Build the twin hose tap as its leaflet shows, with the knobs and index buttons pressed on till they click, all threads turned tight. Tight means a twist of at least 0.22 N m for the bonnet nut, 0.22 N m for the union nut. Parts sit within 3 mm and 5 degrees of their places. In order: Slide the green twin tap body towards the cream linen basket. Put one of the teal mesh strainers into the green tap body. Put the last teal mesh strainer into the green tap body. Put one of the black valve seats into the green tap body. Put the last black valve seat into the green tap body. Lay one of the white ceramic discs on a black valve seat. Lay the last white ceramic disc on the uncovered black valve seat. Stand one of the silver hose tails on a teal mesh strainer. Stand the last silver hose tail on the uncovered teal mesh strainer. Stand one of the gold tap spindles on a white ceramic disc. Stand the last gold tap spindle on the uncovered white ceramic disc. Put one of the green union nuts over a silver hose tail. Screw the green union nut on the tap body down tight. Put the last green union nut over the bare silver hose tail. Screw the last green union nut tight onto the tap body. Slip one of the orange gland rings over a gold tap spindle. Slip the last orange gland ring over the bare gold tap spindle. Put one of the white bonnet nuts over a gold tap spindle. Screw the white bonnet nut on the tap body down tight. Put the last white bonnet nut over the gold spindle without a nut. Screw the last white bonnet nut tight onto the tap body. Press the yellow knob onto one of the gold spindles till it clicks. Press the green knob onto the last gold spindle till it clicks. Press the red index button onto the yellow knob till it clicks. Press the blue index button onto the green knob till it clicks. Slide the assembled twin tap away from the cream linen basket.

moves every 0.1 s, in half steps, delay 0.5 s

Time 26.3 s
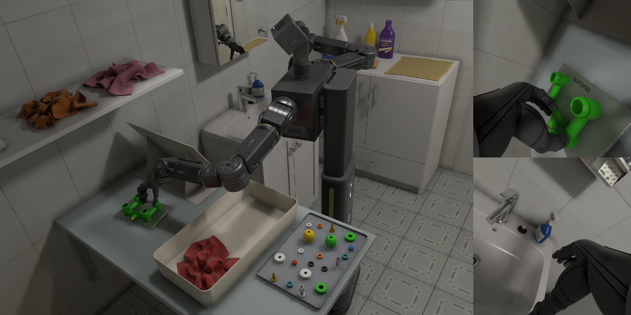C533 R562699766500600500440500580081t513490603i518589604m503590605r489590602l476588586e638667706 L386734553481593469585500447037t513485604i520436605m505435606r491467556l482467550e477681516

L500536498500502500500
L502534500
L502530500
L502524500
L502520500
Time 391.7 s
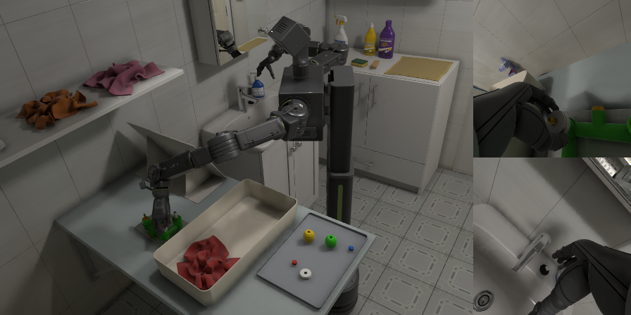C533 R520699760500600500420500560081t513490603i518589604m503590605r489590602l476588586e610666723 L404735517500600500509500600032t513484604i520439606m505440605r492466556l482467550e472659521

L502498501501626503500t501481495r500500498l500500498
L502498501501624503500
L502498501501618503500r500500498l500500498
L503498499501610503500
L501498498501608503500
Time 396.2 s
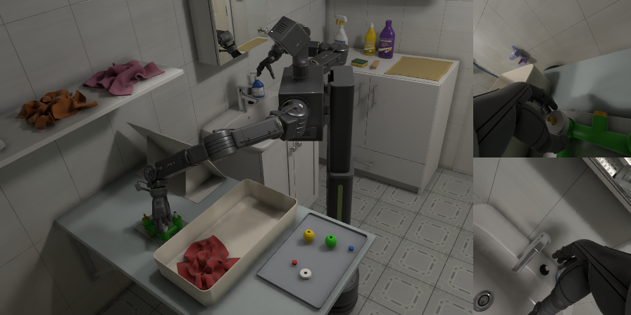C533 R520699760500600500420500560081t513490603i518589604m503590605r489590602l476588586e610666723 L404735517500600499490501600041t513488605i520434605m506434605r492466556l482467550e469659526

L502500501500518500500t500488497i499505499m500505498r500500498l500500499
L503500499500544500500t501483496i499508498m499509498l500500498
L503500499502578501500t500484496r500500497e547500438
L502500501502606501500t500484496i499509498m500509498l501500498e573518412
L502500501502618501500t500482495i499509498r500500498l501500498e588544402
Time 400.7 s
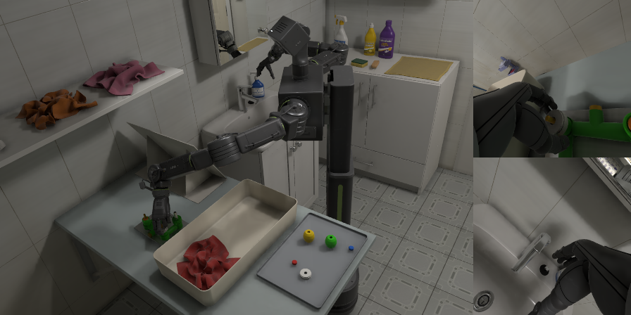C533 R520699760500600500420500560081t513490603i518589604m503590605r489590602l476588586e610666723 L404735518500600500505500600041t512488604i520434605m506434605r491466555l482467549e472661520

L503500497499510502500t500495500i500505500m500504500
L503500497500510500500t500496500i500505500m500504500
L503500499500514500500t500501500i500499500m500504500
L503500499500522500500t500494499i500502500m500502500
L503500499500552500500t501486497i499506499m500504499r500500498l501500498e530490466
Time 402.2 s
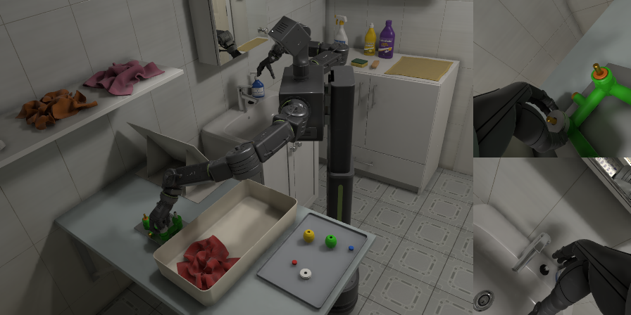C533 R520699760500600500420500560081t513490603i518589604m503590605r489590602l476588586e610667723 L404735517501600500582499557030t513482604i519439605m505439605r492466552l483467547e487663506

L500498500503612503500
L500498500503618503500
L500498500506622502500i499510498r500499499l500499499
L501498503505606504500
L503498505506570502500
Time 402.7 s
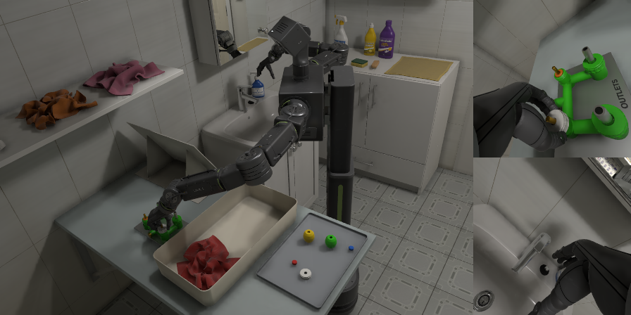C533 R520699760500600500420500560081t513490603i518589604m503590605r489590602l476588586e610667723 L404735517502600499597498476030t512481604i520439605m505439605r492466549l482466544e495665500

hold
hold
L503496503500502500500
hold
hold
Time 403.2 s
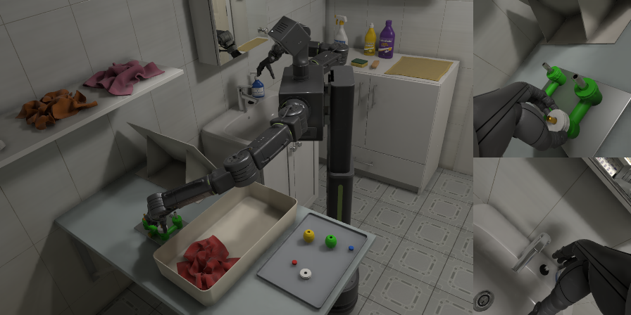C533 R520699760500600500420500560081t513490603i518589604m503590605r489590602l476588586e610667723 L404735517500600499550499414030t514482604i520439605m505439604r492465548l482465543e484672508

L501496503500490500500t500486497i499507499m500506499r500499499
L501496504500474500500t500495499i500503499m500502499
L499496502500438500500t500501500i500499500m500499500r500501500
L500496500500406500500i500498500r500501501
L502496501499390502500t501500500i500497500m500498500
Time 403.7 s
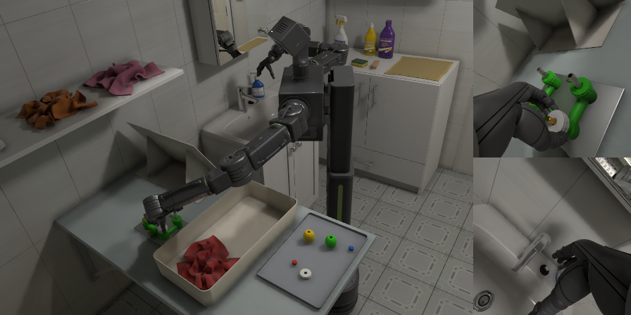C533 R520699760500600500420500560081t513490603i518589604m503590605r489590602l476588586e610667723 L404735517500600500543500410030t513482604i520439605m505439604r492465548l482465543e481673511

Re499500502 L503496503501388503500t501501500i500497500m500497500e555466461
L503496503501392504500t501503500i500497500m500496500
L501498504503394505500m500498500
L499498504501392504500r500500502l500501502
L497498501501384504500r500502503l500501504
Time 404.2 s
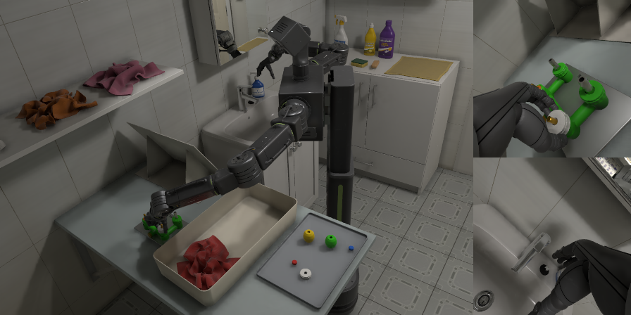C533 R520699760500600500420500560081t513490603i518589604m503590605r489590602l476588586e610667723 L404735517502600499573498432034t512485605i520438605m505438605r492465548l482465543e487671505

L498496499499376504500m500499501r500501505
L497494497499372504500
L499496496497370503500r500500503l501501503
Re499500502 L501498496497368501500l501501503e422496561
L503498497498368499500r500500502
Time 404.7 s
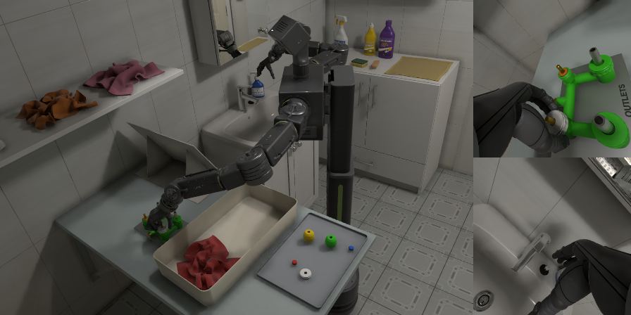C533 R520699760500600500420500560081t513490603i518589604m503590605r489590602l476588586e610667723 L404735518502600500600498504040t513487605i520435605m505435605r492465549l482466544e495666500

Re502500501 L504500501497370497500e406474596
L504498501497382497500l500500501e412458604
L503492499496420499500
Le466474546
L503494497498484499500
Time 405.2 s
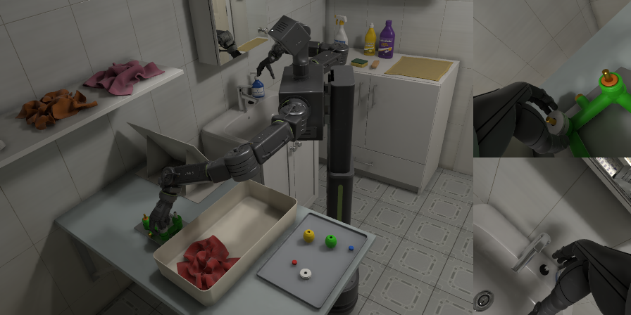C533 R520699760500600500420500560081t513490603i518589604m503590605r489590602l476588586e610667723 L404735517499600501557499582041t513487605i520435605m505434606r492466554l482467549e485666507

hold
hold
L501500498501504498500t500499500i500501500m500502500
L501500498501506498500t500495500i500505500m500505500
L503500499501510498500m500506500
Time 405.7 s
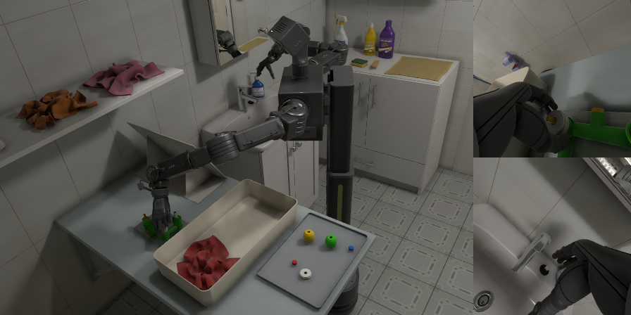C533 R520699760500600500420500560081t513490603i518589604m503590605r489590602l476588586e610666723 L404735517499600500498500600041t513487605i520435605m505434606r492466555l482467550e471660522

L503500499500510500500t500495500i500505500m500506500
L503500499500514500500t500501500i500505500m500501500
L503500499500522500500t500496499i500502500m500503499
L503500499500552500500t500488498i499504499m500506498r500500498l500500498
L502500501500586500500t501480495i499507498m500509497e554502436
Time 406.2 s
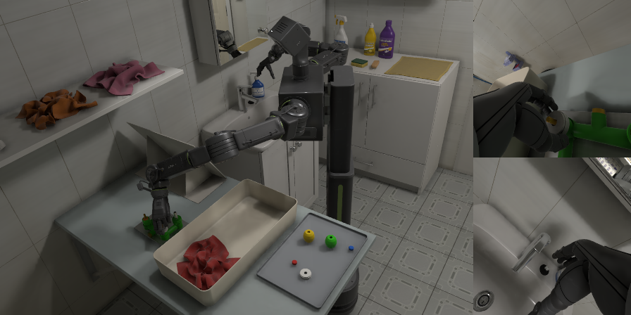C533 R520699760500600500420500560081t513490603i518589604m503590605r489590602l476588586e610666723 L404735517500600500499500600035t513485605i520437605m505437606r492466555l482467550e470659523

L501500503502612501500t500480495i499508498r500500497l501500498e576522415
L502500501502622501500t500479495i499509498m500510497l501500498e588542411
L503498499502624501500t500481495i499510498r500500498
L503498499501626503500r500500498l500500498
L502498501501626503500r500500498l500500498
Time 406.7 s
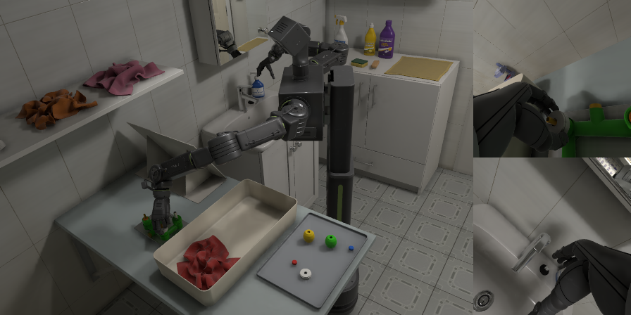C533 R520699760500600500420500560081t513490603i518589604m503590605r489590602l476588586e610666723 L404735517501600500520500598031t514483604i520440605m505440605r492466554l482467549e473659520

L502498501501624503500
L503498499502618501500r500500498l500499498
L503498499503612503500
L501498498503610503500
L501498498503612503500t502481495r500499499l500499499
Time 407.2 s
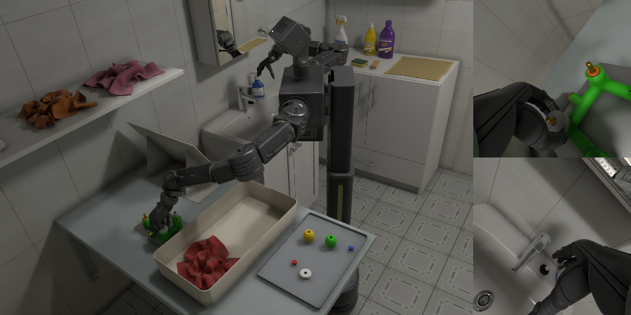C533 R520699760500600500420500560081t513490603i518589604m503590605r489590602l476588586e610666723 L404735517502600500588498547029t513482604i520440605m505439605r492466551l483467546e489664504

L500498500503616503500
L500498500503622503500
L501498503505604504500r499499499l500499499
L501498503506566502500
hold
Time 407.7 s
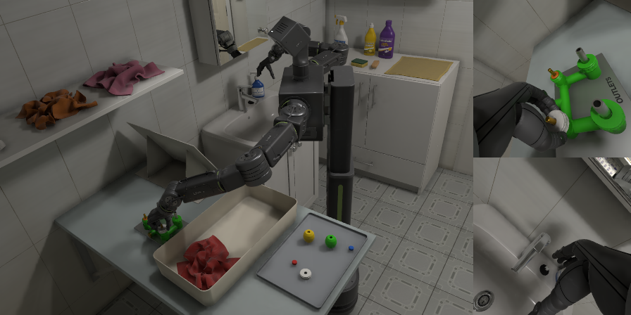C533 R520699760500600500420500560081t513490603i518589604m503590605r489590602l476588586e610666723 L404735517502600499594498466029t513482604i520440605m505439605r492466549l482466544e495666501

hold
hold
hold
Lt499481495r500499499
hold
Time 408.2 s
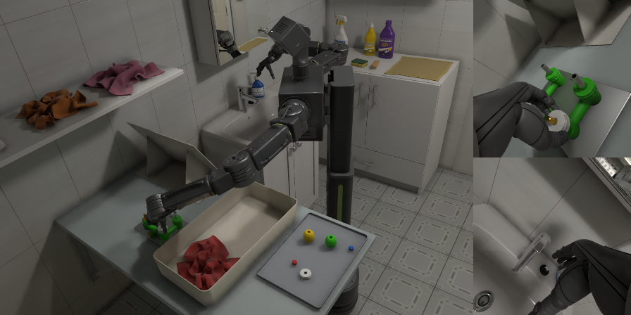C533 R520699760500600500420500560081t513490603i518589604m503590605r489590602l476588586e610666723 L404735517500600500550500414029t514482604i520440605m505440605r491465547l482465543e484673509

L501498503499494502500t499490498i499505499m500505499
L501496503497484501500t501500500i500499500m500500501r500501501
L501496503497458501500t501500500m500499500
L502498501497422501500t501501500i500498500m500498500
L503498499499398502500t501500500i500497500m500497499
L504496501501388503500t501501500i500497500m500497500
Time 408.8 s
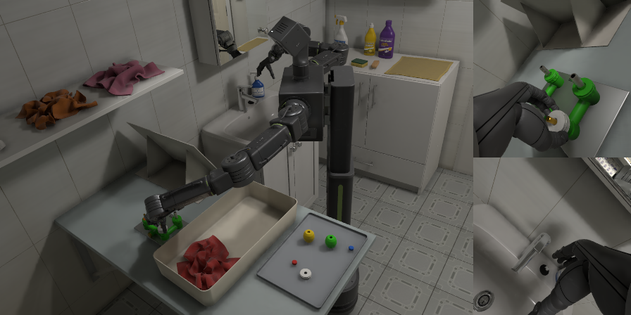C533 R520699760500600500420500560081t513490603i518589604m503590605r489590602l476588586e610666723 L404735517501600500549500413029t514482604i520441605m505440605r491464547l482465542e482673510

L503496503501390503500t500503500i500496500m500496500r500500502l500502502e538472474
L501496504503392503500t499502500r500501505l500502504
L499498504501394504500l500501503
L497498501501388504500t499500500l501502503
L498496499499380504500t499500500r500500502l501501504
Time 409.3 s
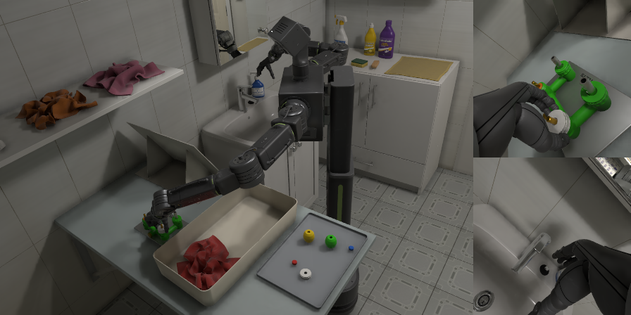C533 R520699760500600500420500560081t513490603i518589604m503590605r489590602l476588586e610666723 L404736517501600498577497437035t514485605i520438605m505438606r492465547l482465542e490670503

L499496497499372504500
L499496497497370503500r500500502
L501498498497368503500i499500500r500500502e423498557
L501498498496370501500e414490571
Re499500502 L504500499496370499500e407470592
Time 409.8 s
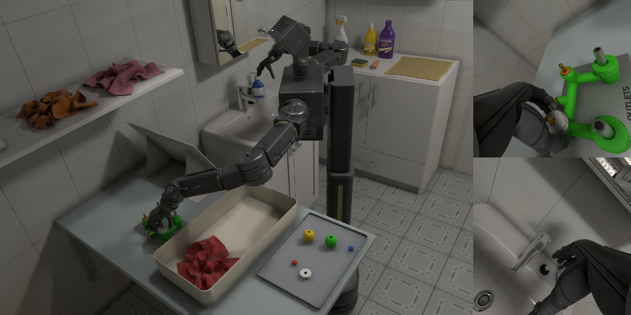C533 R520699760500600500420500560081t513490603i518589604m503590605r489590602l476588586e610665723 L404736518502600500599498510041t514487605i520434605m505434606r492466552l482467546e495666500

L504500499497370497500e404450616
L503494499496398499500e423454603
L501486496496438501500
hold
hold
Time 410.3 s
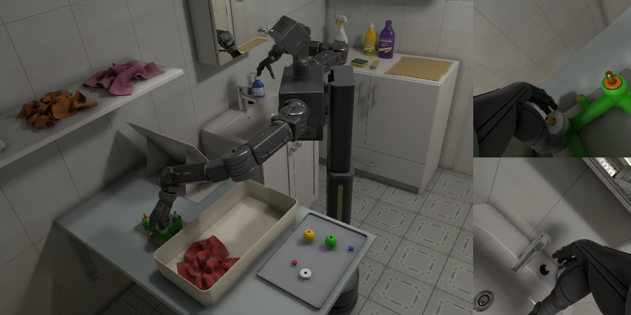C533 R520699760500600500420500560081t513490603i518589604m503590605r489590602l476588586e610666723 L404735518499600501552500586041t513487605i520434605m505434606r492466555l482468550e482666509

hold
hold
L500502500501504498500t500496500i500504500m500504500
L501502498503506499500t500495500i500505500m500506500
L501500498503510499500t500495500i500505500
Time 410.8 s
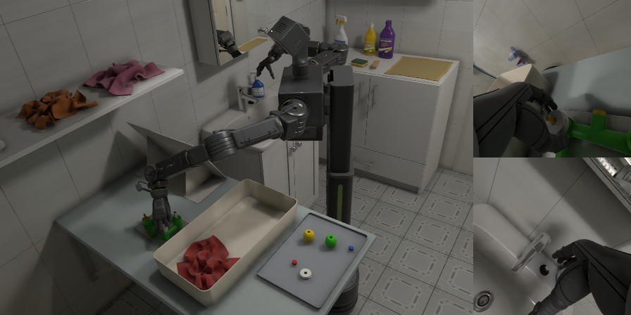C533 R520699760500600500420500560081t513490603i518589604m503590605r489590602l476588586e610666723 L404735517499600499491501600041t513487605i520434605m505434606r492466555l482468550e469659525

L503500497502510501500t500495500i500505500m500506500
L503500499500514500500t499500500i500505500m500500499
L503500499500522500500t500493498i500503499m500504498e510488489
L502500501500554500500t500484496i500505498m500506497r500500498l500499498
L502500501502586501500t501481496i499507498m500508498l501500498e554502431
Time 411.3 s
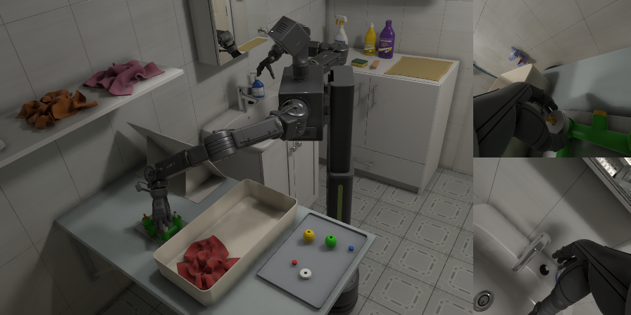C533 R520699760500600500420500560081t513490603i518589604m503590605r489590602l476588586e610666723 L404735517500600499492501600035t513485605i520437605m505437606r492466555l482468550e469659526

L502500501502610501500t500486497i499505499m500506499r500500498l501500498e581528404
L502498501502622501500t500485497i499507499m500507499r500500498l500500498e590542403
L501498498501624503500t500484496i499509498m500509497r500500498l500500498e591544414
L501498498501626503500t500482495i499510498m500510497r500500498l500500498
L503498499501626503500r500500498l500500498
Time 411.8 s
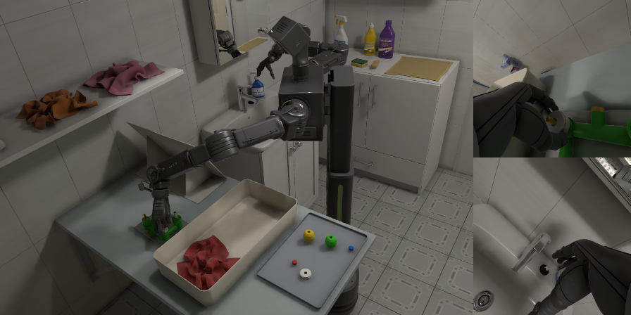C533 R520699760500600500420500560081t513490603i518589604m503590605r489590602l476588586e610666723 L404736517501600500507500600031t513483604i520440605m505439605r492466555l482467549e471658523

L503498499501624503500t500481495r500500498
L503498499501618503500r500500498l500499498
L503498499501612503500
L501498498501608503500
L501498498501606503500r500499499l500499499
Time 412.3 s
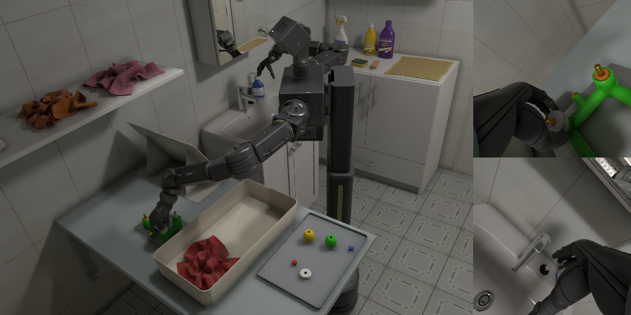C533 R520699760500600500420500560081t513490603i518589604m503590605r489590602l476588586e610666723 L404736517502600500579498561030t514482604i520440605m505439605r492466551l482467546e488664505

L501498498503610503500
L500498500504616501500
L500498500506606502500
L501498503505572504500t498482495r500499499l500499500
hold
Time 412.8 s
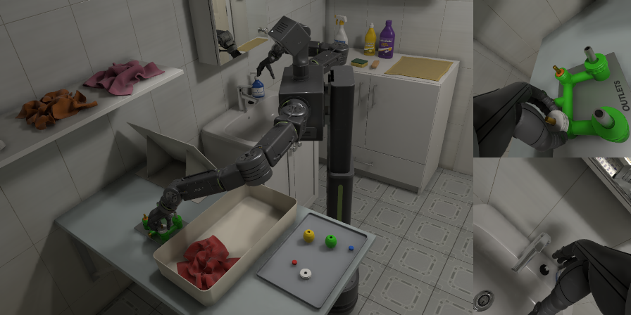C533 R520699760500600500420500560081t513490603i518589604m503590605r489590602l476588586e610666723 L404736518502600499598498480030t513482604i520440605m505439605r492466549l482466544e495666500

L501498503502512501500
hold
Lt498483496i499508498m500508498r499499499
Lt499482495
Lt499483496i499507498m500507498
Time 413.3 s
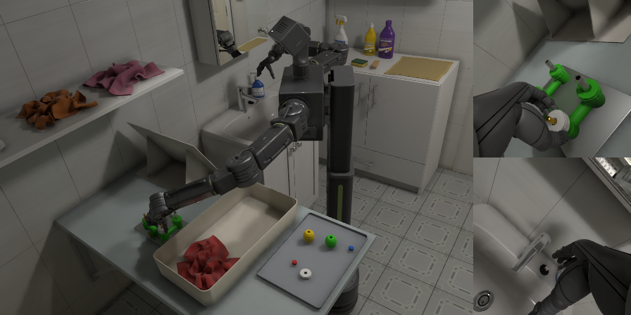C533 R520699760500600500420500560081t513490603i518589604m503590605r489590602l476588586e610666723 L404736517501600499559499419030t515482604i520440605m505440605r492465548l482465543e485672507

L500496500500492500500t499493499i500503500m500503500
L500496500499478502500t500501500i500499500m500499500r501501500
L499496497498446499500i500499500m500499500
L501498498498410499500t500501500i500498500m500498500
L503496499500390500500t500501500i500498500m500497500
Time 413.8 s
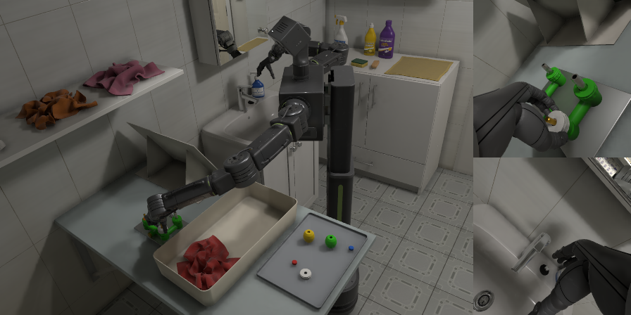C533 R520699760500600500420500560081t513490603i518589604m503590605r489590602l476588586e610666723 L404736517501600500554500416030t513483604i520441605m505440605r491464547l482464543e484673508

L504496501501386504500t500503500i500496500m500496500
L503496505503390505500
L501496504503390505500
L499496504501388504500r500501503l500502502
L498496499499380504500m500499500l500501502
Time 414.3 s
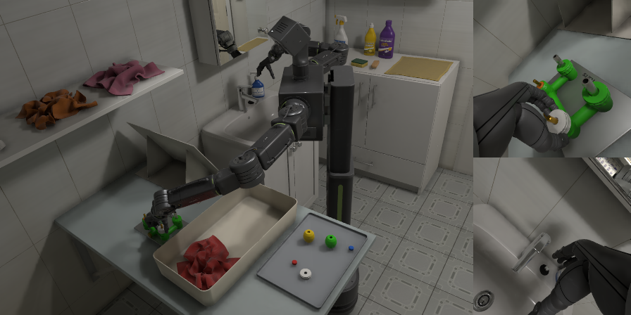C533 R520699760500600500420500560081t513490603i518589604m503590605r489590602l476588586e610666723 L404736517502600498580497440034t513485605i520438605m505438605r492465547l482464543e489670504

L497496497497370503500r499501506l500501503
L499496497497362501500e430496547
L499496497497360501500t499499500r500500502l501502503e417492562
Re499500502 L501498498497358501500r500500502l501501503e407486579
Re502500501 L504502499496360499500l501501503e400468602
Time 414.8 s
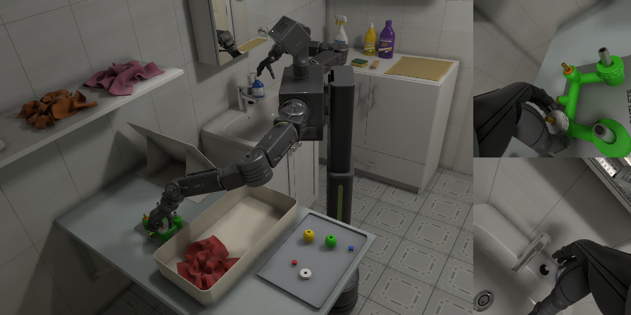C533 R520699760500600500420500560081t513490603i518589604m503590605r489590602l476588586e610666723 L404736518502600500599498516041t513488605i520434605m505435605r492465548l482466544e495667500

L504498499496392499500r500500502e418462591
L503490499496436499500
Lr500500501
L503496497499490497500
hold
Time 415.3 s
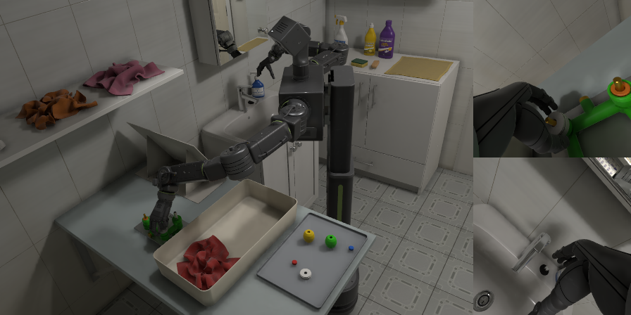C533 R520699760500600500420500560081t513490603i518589604m503590605r489590602l476588586e610666723 L403736517499600502541499591040t512487605i520434605m505434605r492466554l482467548e482666510

hold
hold
L504500501500504500500t500496500i500504500m500504500
L504500501500508500500t500495500i500505500m500505500
L504500499500510500500t500495500i500505500m500505500
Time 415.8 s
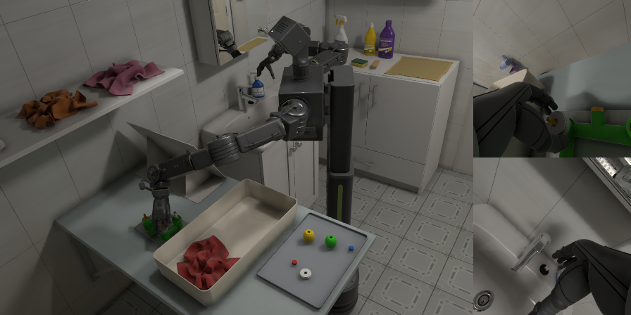C533 R520699760500600500420500560081t513490603i518589604m503590605r489590602l476588586e610665723 L404735517500600500504500600040t512487605i520434605m505434605r492466555l482468550e472661521

L502500501500510500500t500501500i500505500m500505500
L502500501500512500500t500499500i500501500m500501500
L502498501500522500500t501489498i499504499m500504498r500500499
L502498501500552500500t502480495i499509498m500508497r500500497l500500498e530490466
L502500501502584501500t502476493i499512497m500511496
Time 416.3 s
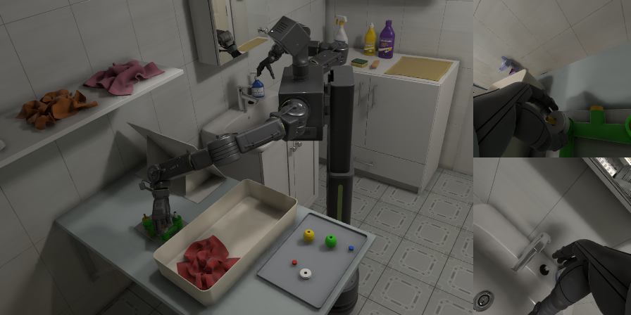C533 R520699760500600500420500560081t513490603i518589604m503590605r489590602l476588586e610665723 L404735517500600500506500600034t512484605i520438605m505438605r492466555l482468550e472661521

L502500501502608501500m500511496l501500498e573512425
L502500501502616501500t501477493i499513497m500512496r500500498l501500498e582532421
L502498501500620500500i498513497r500500498
L500498500499618502500r500500498l500500498
L500498500501604503500
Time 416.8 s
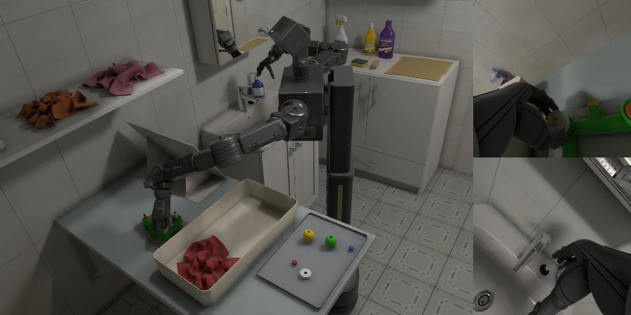C533 R520699760500600500420500560081t513490603i518589604m503590605r489590602l476588586e610665723 L404736517501600500526500597030t513482604i520440605m505439605r492466554l482468549e474660518

L502498501501586503500r500500498l500500498
L502498501501572503500
L502498501502568501500
L502498501502566501500r500499498l500499499
L502498501500566500500
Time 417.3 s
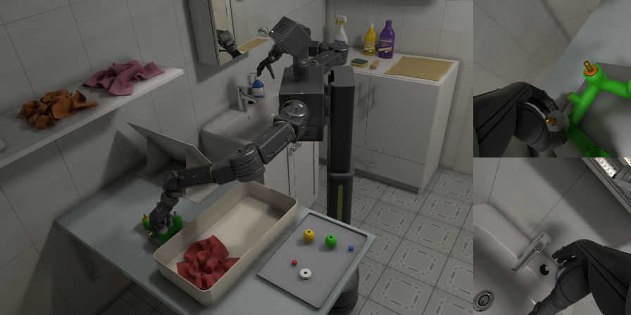C533 R520699760500600500420500560081t513490603i518589604m503590605r489590602l476588586e610666723 L404736517501600499589499545029t513482604i520440605m504440605r492466551l483467546e489664504

L502498501499566502500t498477493
L501498503499568502500
L501498503499568502500t495477493m501510497r499499499l500499500
L503498503500566500500t493477493
L502498501502554501500
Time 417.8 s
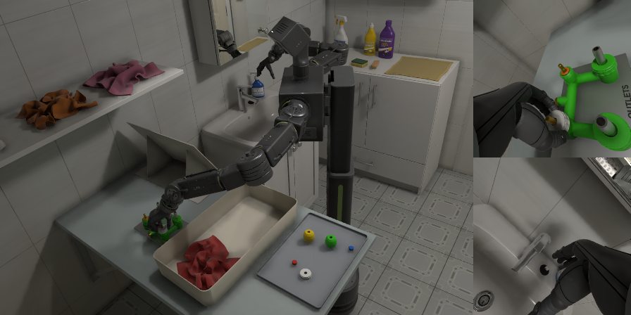C533 R520699760500600500420500560081t513490603i518589604m503590605r489590602l476588586e610666723 L404736517501600500600499494029t515482604i519440605m504441605r492466548l482467544e495666500

L501498498502540501500t491477493i499511497r500499499l500499499
L501500498502530501500t489477492
L501500498499526502500
L499498496499524502500t487477492i500509497
L499498496499524502500e482498511
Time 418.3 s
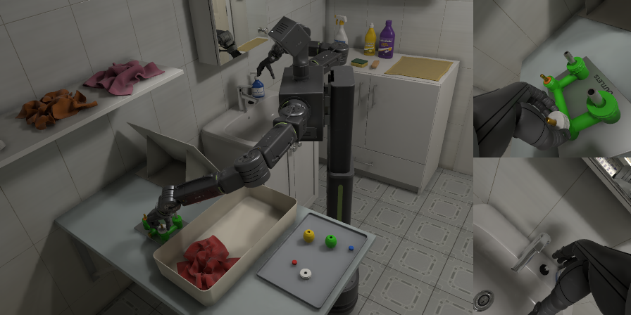C533 R520699760500600500420500560081t513490603i518589604m503590605r489590602l476588586e610666723 L404736518501600499586499449027t518481604i519442605m504441605r491465547l482466543e493668501

L499498496500524500500
L497498495500524500500t487478492i499506499m501511496
L497500495498522499500
L499500496498522499500
L501500498500494500500
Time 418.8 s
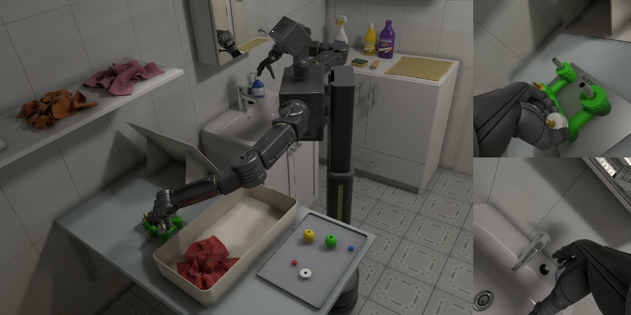C533 R520699760500600500420500560081t513490603i518589604m503590605r489590602l476588586e610666723 L404736518500600500574500432025t519480604i520444604m504441605r491464547l482465542e490670503

Lt489480493i500502500m500512496
hold
hold
hold
L497498497t495489497i499502499m500507498
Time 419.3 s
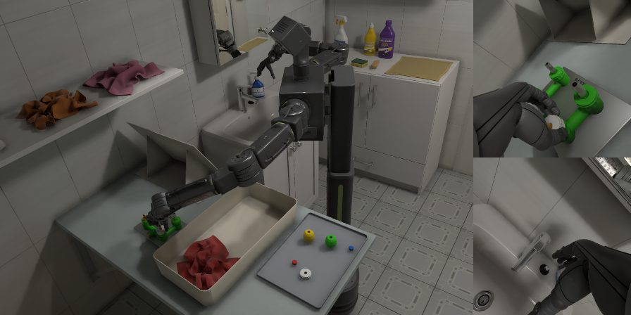C533 R520699760500600500420500560081t513490603i518589604m503590605r489590602l476588586e610666723 L405736518500600500562500422021t515478604i520448604m505440605r491464547l482465542e487671506

L497496497t499498500i500500499m500501500
Lt500501500i500499500m500499500
L497494497i500497501m500498500
Lt498501500i500497501m500498500
L501496498t498501499i500497500m500497500
Lt498506500i500490501m500494500r500501502l500501502
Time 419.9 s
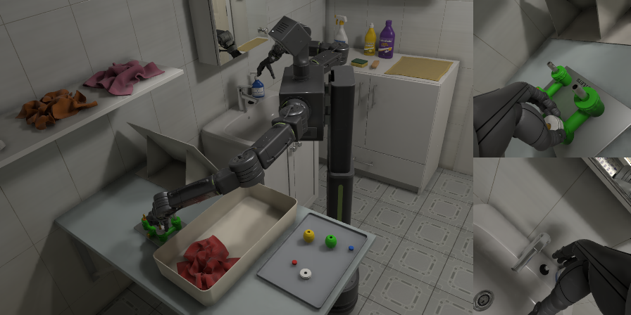C533 R520699760500600500420500560081t513490603i518589604m503590605r489590602l476588586e610666723 L405736518500600501568501426022t513479604i520449604m506440605r491464547l482465542e488670505

Lt497506500i500490501m500496500r500501503
Lt498506500i500492501m499499500r500502506l501502505
Lt499502500i500496500r500500504l500501503
L503498499500496500500r500500502
L501500498498484499500t501499500r500500502l500500501
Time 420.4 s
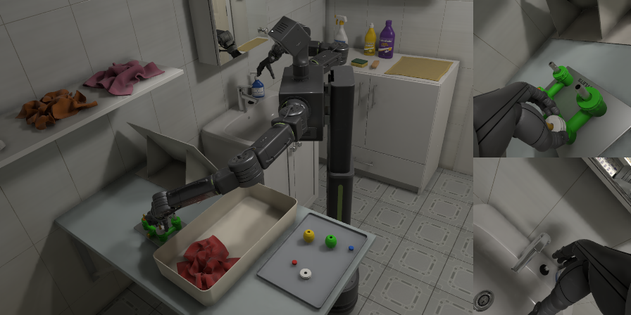C533 R520699760500600500420500560081t513490603i518589604m503590605r489590602l476588586e610666723 L404735518500600501567501426030t514483604i520445604m506436606r491464547l482465542e488670505

L501500496498474499500l501500501
L501500496498468499500l501500501
L503500497498454499500r500500502l500500501
L503500499498432499500l500500501
L502498501500412500500l500500501
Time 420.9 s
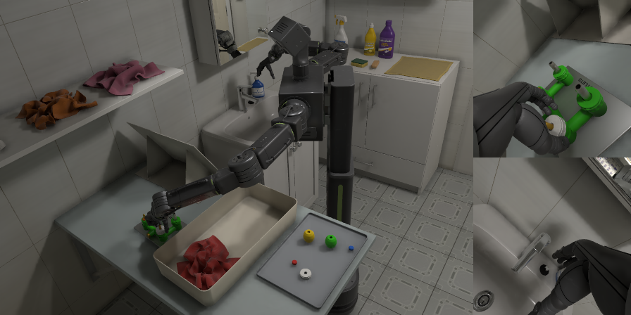C533 R520699760500600500420500560081t513490603i518589604m503590605r489590602l476588586e610666723 L404735518500600501568501427041t512488604i520434605m505434606r492466552l481467547e488670505

L503498503501400503500l500500501
L503496503501396503500
L500496500501402504500m500502499l500500501
L499496497501432504500
L499496496499462504500m500505499
